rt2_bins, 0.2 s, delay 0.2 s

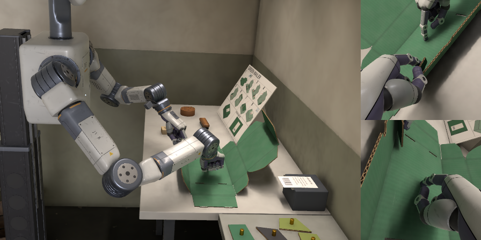R 571 -55 7, 10 3 -99, 31 95 6, 0, tips 32 78 94, 29 112 120, 5 40 64, -10 38 59, -22 38 54. L 449 125 51, -4 -8 -100, -91 42 1, 0, tips 32 -78 94, 29 -111 121, 5 -40 64, -10 -38 59, -22 -38 55. Base. Camera 348 -1442 745, 7 93 -35, 100 -6 5

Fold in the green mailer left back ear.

0 128 128 128 128 128 128 255 128 128 128 128 127 128 128 128 128 128 128 128 128 128 128 135 142 147 125 119 129 255 128 128 128 128 128 128 128 128 128 128 128 128 128 128 128 128 128 128
